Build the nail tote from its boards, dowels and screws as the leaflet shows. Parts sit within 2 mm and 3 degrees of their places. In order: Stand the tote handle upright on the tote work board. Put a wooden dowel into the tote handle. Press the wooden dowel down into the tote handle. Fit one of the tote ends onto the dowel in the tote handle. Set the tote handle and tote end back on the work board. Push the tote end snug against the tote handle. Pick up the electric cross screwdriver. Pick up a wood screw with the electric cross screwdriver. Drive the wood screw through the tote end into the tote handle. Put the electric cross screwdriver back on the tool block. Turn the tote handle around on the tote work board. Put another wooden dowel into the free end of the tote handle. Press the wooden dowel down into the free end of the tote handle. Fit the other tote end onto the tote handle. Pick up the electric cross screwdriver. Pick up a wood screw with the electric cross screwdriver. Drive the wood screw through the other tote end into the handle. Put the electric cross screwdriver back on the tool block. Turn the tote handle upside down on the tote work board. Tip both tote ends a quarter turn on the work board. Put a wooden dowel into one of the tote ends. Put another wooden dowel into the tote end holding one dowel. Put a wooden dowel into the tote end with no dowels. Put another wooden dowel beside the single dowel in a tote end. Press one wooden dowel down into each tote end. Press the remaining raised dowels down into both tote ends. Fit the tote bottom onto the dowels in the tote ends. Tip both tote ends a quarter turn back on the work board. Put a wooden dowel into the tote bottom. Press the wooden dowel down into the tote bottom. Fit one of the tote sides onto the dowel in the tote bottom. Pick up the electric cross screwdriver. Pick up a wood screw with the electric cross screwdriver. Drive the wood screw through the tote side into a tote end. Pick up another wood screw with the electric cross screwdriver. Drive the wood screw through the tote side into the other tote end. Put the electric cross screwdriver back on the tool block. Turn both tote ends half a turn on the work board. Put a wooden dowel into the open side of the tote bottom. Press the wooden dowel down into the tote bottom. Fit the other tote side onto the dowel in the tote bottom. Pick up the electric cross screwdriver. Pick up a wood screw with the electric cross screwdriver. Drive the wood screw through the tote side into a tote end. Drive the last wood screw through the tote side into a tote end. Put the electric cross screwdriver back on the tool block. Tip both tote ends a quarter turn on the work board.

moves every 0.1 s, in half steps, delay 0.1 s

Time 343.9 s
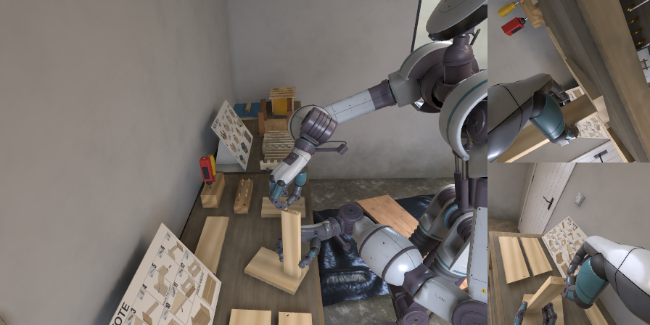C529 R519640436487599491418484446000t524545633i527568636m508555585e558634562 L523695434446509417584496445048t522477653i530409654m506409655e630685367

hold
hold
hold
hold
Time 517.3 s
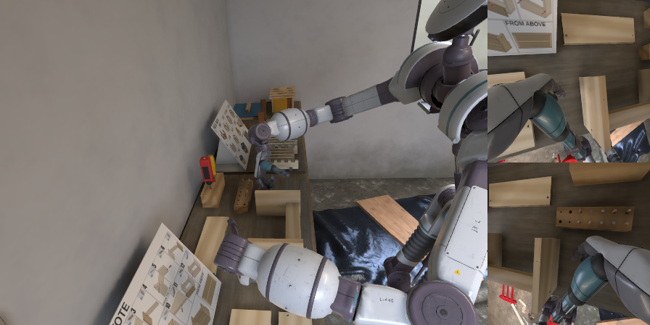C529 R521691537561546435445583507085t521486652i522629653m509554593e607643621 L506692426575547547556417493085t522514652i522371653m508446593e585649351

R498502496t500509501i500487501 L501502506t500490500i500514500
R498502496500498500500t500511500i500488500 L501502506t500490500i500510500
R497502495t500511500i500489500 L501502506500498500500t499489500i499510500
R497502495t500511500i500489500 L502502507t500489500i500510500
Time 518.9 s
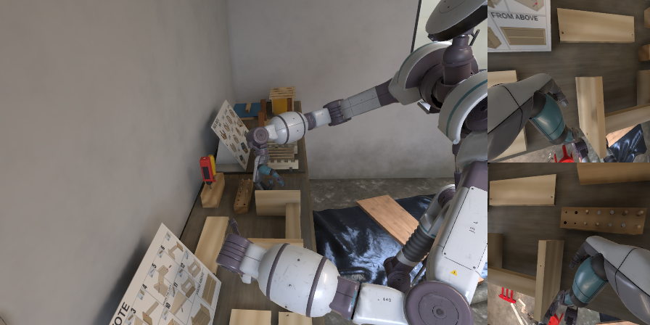C529 R519694533562545436445583506039t521517653i521599654m508554593e604646618 L507695431575545548554416493038t521483653i521402654m509446593e585651353

R500520487 L503518513
R499516489 L501514511
R501512493 L502512507
hold
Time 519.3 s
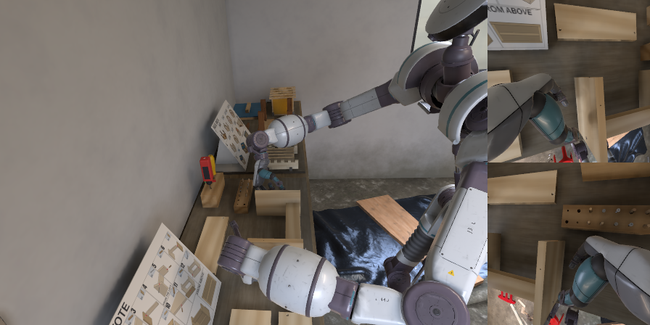C529 R518698530562545436445583506039t521517653i521599654m508554593e603648616 L507699433575545548554416493038t521482653i521402655m509446593e585653355

R500502500
hold
hold
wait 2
R501500493 L500500510
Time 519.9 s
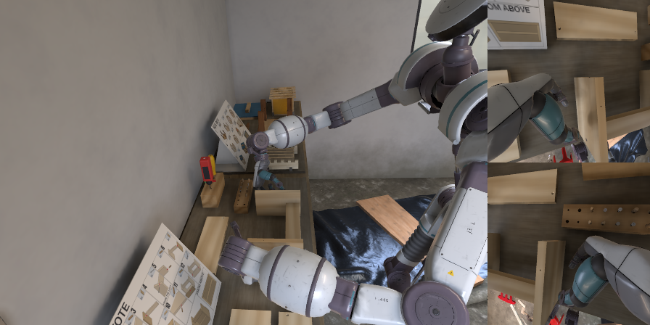C529 R518698530562546436445583506039t521517653i521599654m508554593e603648616 L507699434575545548554416493038t521482653i521402655m509446593e585653355

R500500484e493496497 L501500518
R500500477 L501500527
R498500478 L503500528
R499500482 L504500524
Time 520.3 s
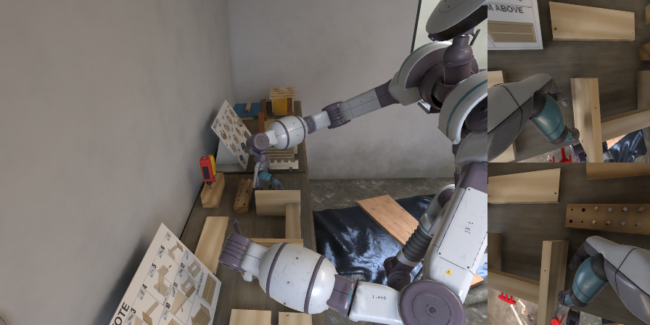C529 R518698527562546436445583506039t521517653i521599654m508554593e602647615 L507699437575545548554416493038t521482653i521402655m509446593e584654357

R500500487 L503500515
hold
hold
hold
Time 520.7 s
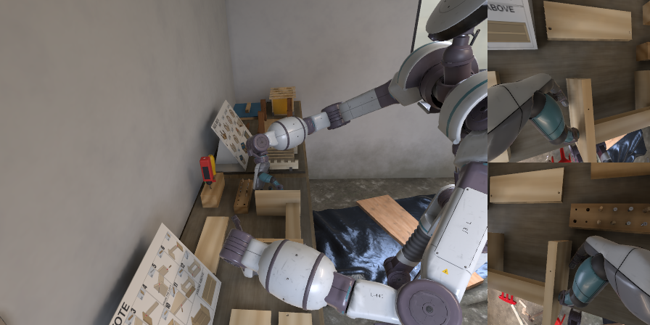C529 R518698525562546436445583506039t521517653i521599654m508554593e601648614 L508699440575545548554416493038t521482653i521402655m509446593e584655358

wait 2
R500500497 L500500503
R499500492 L501500508
R498500486 L502500514
R497500485 L500500516
R498502483 L502500517
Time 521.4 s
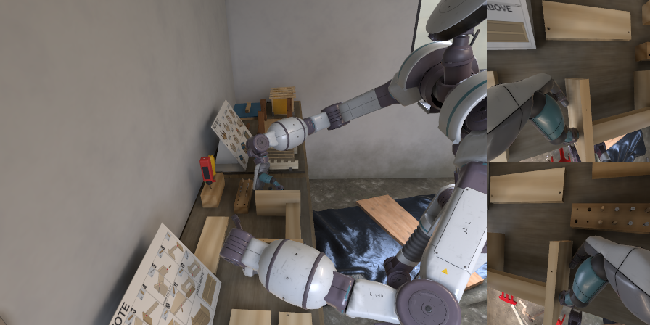C529 R518698524562546436445583506039t520517653i521598654m508554593e601648613 L508699441575545548554416493038t520482653i521402654m509446593e583655358

R498500480 L503500518
R499500479t503501500 L502500520t503500500
Rt504501501 L504502521t504500500
R500502477t505501501i501500501 L504502521504502501500t505500500
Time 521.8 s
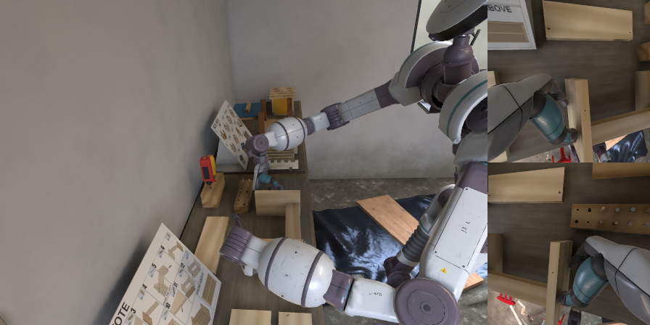C529 R518698523562546437446584508039t518517653i521598654m508554593e600648613 L508699442575546548554416495038t518482653i521401654m509446593e583655359

Rt506501501 Lt506500501
Rt507501501 Lt507500501
Rt508502500 Lt508500501
Li501501501
Rt509502500 Lt509500501
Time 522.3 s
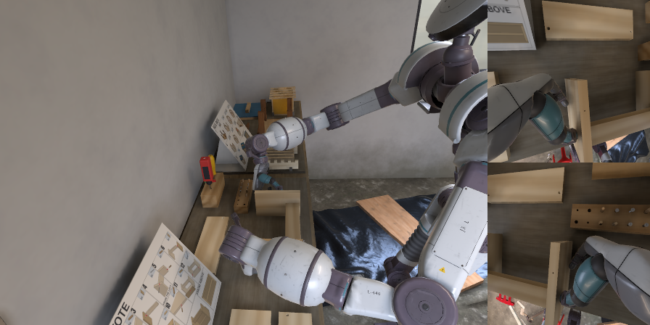C529 R518698523562547437446583509039t518517653i521598655m508554593e599648613 L508699442575546547554416496038t518482653i521402655m509446593e582655359

R502500478t510502500i502501500 Lt510500501i502501501
R502496478 L505496519i502500500
R502492478t511502500i502501500 L505492519t511500500
R501482480495500506500t512502500 L505480522506500505500
R501472480497500510500 L505472522507500511500t512502500
R501462483498500519500t513499501 L507464523508500519500t513504501i503505500
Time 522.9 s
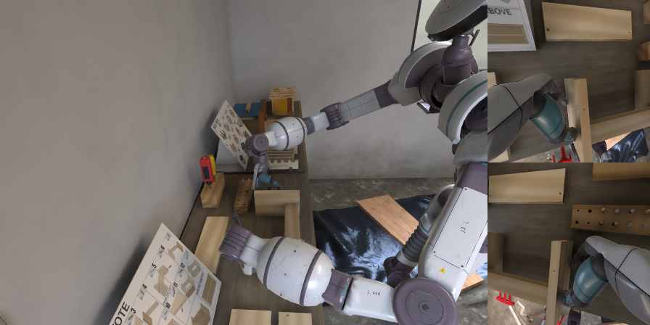C529 R517697523562548437445583508037t518520652i520601654m508554593e600648613 L507698442575546547555417495037t518479653i520398655m509446593e582655359

R504462483497500526500t514498501i503496500 L507464523507500526500t513505501
R504464485498500532500t515497501 L508464525508500532500t514505501i503506500
R505466484498500534500i503495501 L510466526509502533500t514505501i503506501
R504468485498500534500t516497501i503495501 L510470526511502534500t515505501
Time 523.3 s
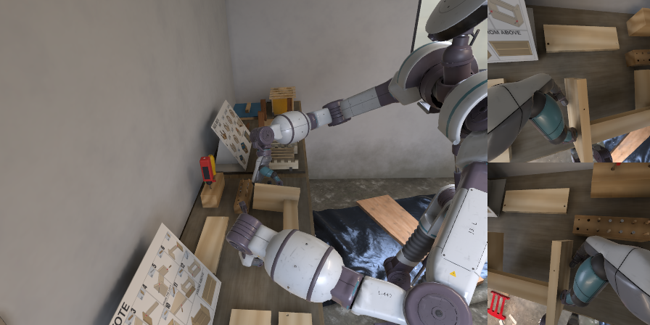C529 R517691524553558438432573509037t518520653i521601654m508554593e604645618 L507692442566558548568427494037t518481653i521400654m509446593e586653354

R504470483498500534500i503494501 L508470525511500534500i503506500
R504472483499500533500t517497501 L510476526509500533500t515505500
R507478482499500533500 L511478527511500532500t515504500
R505482484498500534500t518498500i503496500 L511484527512502533500i503504500
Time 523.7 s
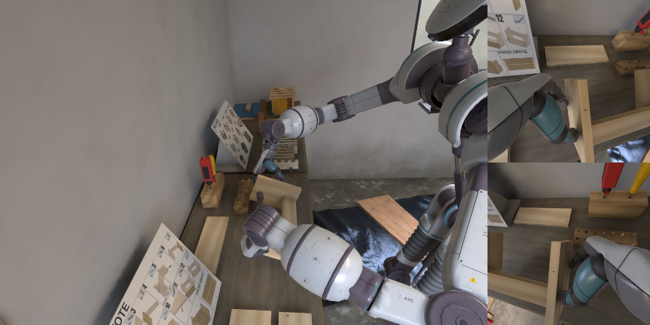C529 R516686525538571440417554511038t518518653i521599655m508554593e611643624 L506687443551571549583445492039t520483653i521403654m509446593e593652347

R505486481498500534500 L511486527511500534500t515502500
R505486481498502534500i503497500e537502517 L511488527509500533500t515502500
R507488482498502534500 L513488528509500533500t515501500i503503500
R508490481498500534500t518501500i503498500 L513492528511502534500
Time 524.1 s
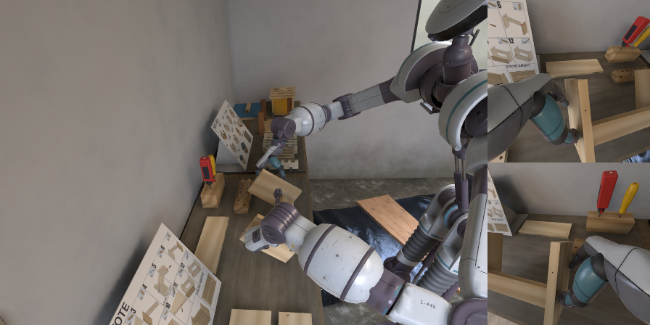C529 R516683527521579443406533512039t519516653i521597655m508554593e619642629 L506684444534579551594466490039t520484653i521403654m509446593e602652342

R507492482498500534500t518502500i503499500 L513494528511502534500t516500501i503502501
R505494481498500534500 L511494527511502534500
R505498481498500534500t518503500i504500500 L513498528509502533500t516499500i504501501
R506498479498500534500 L513500528509502533500
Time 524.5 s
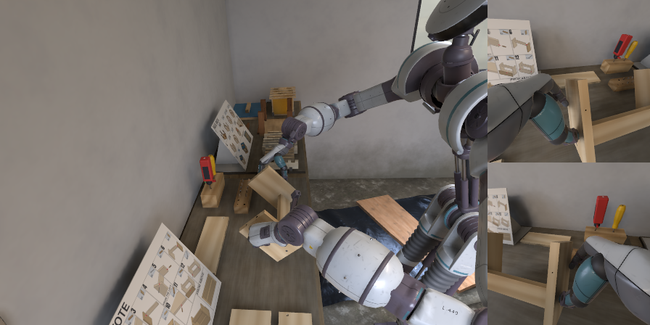C529 R516682528502584445401510512040t519515653i521597654m508554593e628642632 L506683445515583553599490489039t521484654i521403655m509446593e611653338

R506498479497500536500t518504500i504500501 L512500530511502534500
R506500479497500536500 L510502529511502534500
R506504479498500537500t518504500i504500501 L512506530511502534500t515499500
R506506479498500537500i504500501 L512508530509502533500t515499500
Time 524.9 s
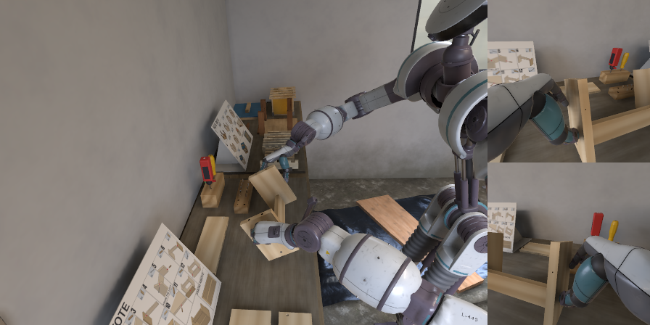C529 R516682529483583447402487512039t520516653i521598654m508554593e637645633 L505683446495583555598514489039t521483653i521402655m509446593e620656337

R503510480497498536500t518504500e547552476 L512512530509502533500i504501500
R503512480497498536500e549560468 L512512530511504534500
R503514480498498534500e554570459 L512516530512504533500
R505516478498500532500t519504500e557578448 L510516529511504532500
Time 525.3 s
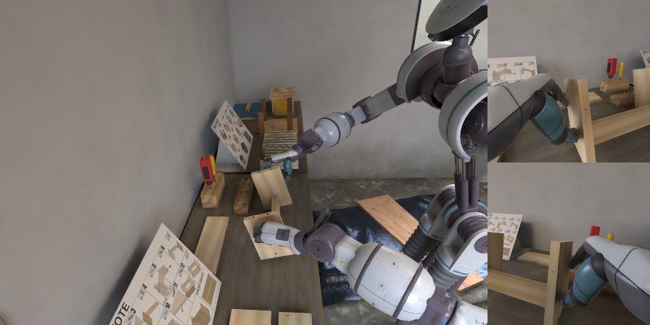C529 R515684530464578450407464510039t519517653i521598655m508554593e647652631 L505685447476578557593536489039t521483653i521402654m509446593e631663340

R503518477497500529500e552576445 L510520529509504528500t515499500i505501501
R503520477495498522500t519505500e540564450 L509520528508504519500
R502520476494498513500i505501501e525550459 L507520526507502511500
R499516476e514536467 L506516528t515498500
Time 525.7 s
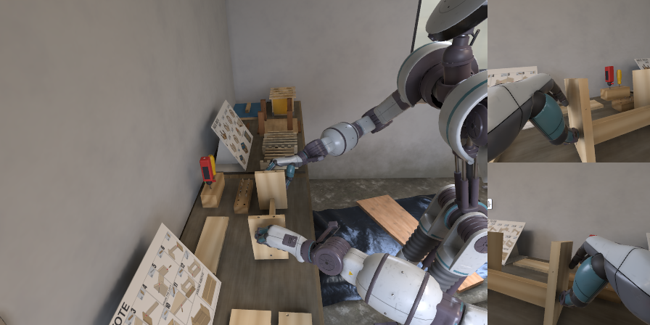C529 R515687531450572452416447509039t520517653i521598655m508554593e657663624 L506688448463571560584553490039t521483653i521402654m509446593e639670344

R500512474t519505500e506528474 L506514525504504501500
R500506474e502524478 L506510525t515498501
R501504473
Ri505500500 L506506525
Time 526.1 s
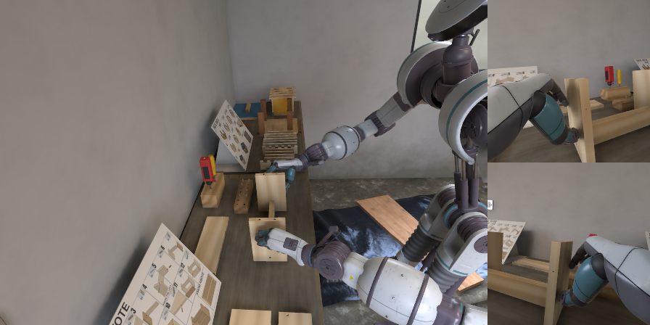C529 R515690531448571452417445510038t519518653i521599655m508554593e659665622 L505691448461570560583555490038t521482653i521401654m509446593e641671345

Lt515499500
Rt520504499
Li505502501
hold
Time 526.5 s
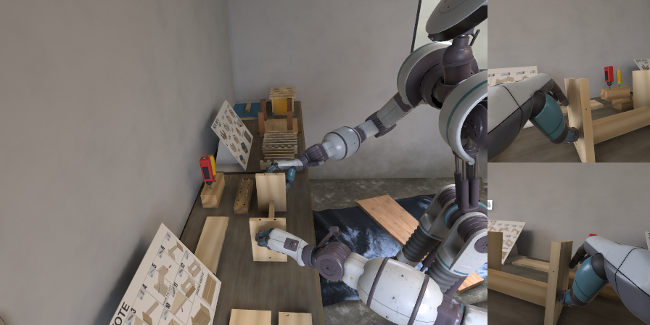C529 R515690531448570452417445510038t519518653i521599654m508554593e660666621 L506691448461570560583555490038t521482654i521401655m509446593e641671345

R500500474 Lt515500500
R500504474t520504500i504499501 L504508527i506503501
Ri504498501 L504510527
R499504473
R499504473 Li505504501
